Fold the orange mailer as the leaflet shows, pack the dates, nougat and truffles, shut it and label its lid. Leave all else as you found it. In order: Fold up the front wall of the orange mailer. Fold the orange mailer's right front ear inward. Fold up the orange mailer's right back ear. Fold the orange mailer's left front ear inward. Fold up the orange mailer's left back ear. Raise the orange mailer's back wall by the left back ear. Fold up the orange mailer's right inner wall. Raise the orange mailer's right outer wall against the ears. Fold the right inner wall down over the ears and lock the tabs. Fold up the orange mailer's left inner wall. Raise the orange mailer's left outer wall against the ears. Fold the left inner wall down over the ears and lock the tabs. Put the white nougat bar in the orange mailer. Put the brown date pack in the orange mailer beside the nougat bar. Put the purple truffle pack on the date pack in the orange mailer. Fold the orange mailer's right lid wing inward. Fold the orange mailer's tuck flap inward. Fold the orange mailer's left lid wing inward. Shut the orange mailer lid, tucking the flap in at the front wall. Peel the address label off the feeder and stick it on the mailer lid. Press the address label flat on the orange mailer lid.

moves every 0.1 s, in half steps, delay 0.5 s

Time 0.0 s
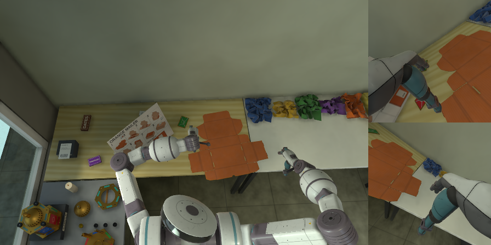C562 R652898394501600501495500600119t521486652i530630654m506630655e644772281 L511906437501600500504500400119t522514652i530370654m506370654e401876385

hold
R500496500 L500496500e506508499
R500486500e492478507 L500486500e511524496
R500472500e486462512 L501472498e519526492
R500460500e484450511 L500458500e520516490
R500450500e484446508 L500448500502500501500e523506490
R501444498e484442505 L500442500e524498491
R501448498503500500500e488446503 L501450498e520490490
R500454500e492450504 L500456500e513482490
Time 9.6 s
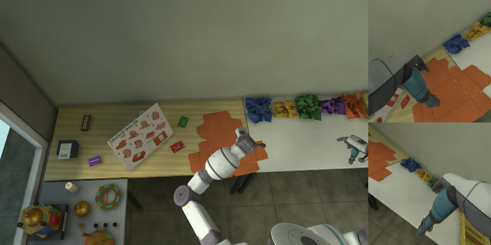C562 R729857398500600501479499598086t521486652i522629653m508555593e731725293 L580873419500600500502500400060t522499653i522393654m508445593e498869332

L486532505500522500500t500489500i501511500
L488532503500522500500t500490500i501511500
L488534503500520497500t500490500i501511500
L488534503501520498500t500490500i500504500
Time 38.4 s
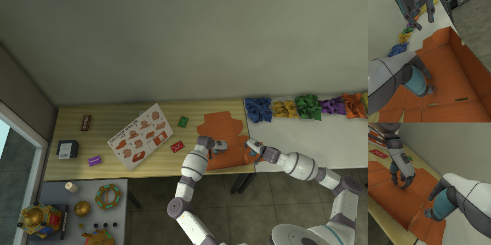C562 R603906423491599512456485589013t521534653i523581654m508554592e724865342 L557935428501600500407501464010t521463653i523420655m508445593e489879319

R515506531512464511500
R515506531512464511500 Li497485502
R515506531510468513500 Lt499503500
R513508532509470512500
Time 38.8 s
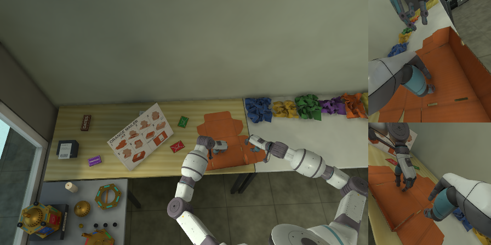C562 R605905429480597516437475573016t521532653i523583655m508554593e730859341 L557935428501600501407501464010t521463653i523420655m508445593e489879319

R512506531510468510500e477544498
R512504531510464510500
R512510531510464513500
R512516534510466513500
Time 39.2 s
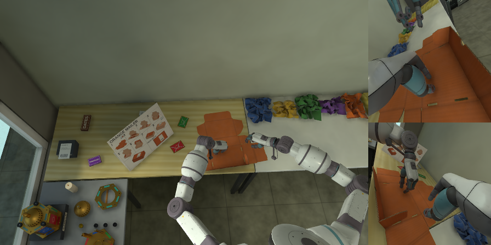C562 R607905434469593517423465553016t521532653i523583655m508554593e733853342 L557935428501600501407501464010t521463653i523420655m508445593e489879319

R515542544512466511500
R519564554511468508500
R519584554510472507500e411538539
R514590548508476506500e413526540 Lt500501500
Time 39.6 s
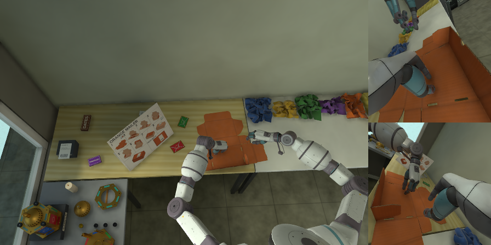C562 R610905439459590515416456530016t521532653i523583655m508554593e726863341 L557935428501600501407501464011t521464653i523420655m508445593e489879319

R509584534505486504500e430520530
R504572521 Li497485503
R502556511
R499544504 Lt500500501
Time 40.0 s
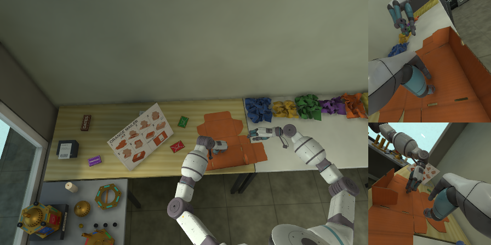C562 R613914448449585511415448506016t521532653i523583655m508554593e711873347 L557935428501600501407501464011t521464653i523420655m508445593e489879318

R499530504 Lt500499500
R499514504
hold
Li497485501
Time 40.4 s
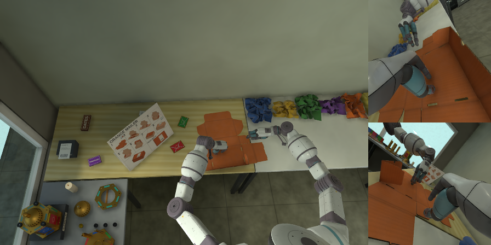C562 R615929453445583509417445497016t521532653i523583655m508554593e699877351 L557935428501600501407502464011t521464653i523421655m508445593e489879319

Rt500496500
R498514503
R498518503t500495501
hold
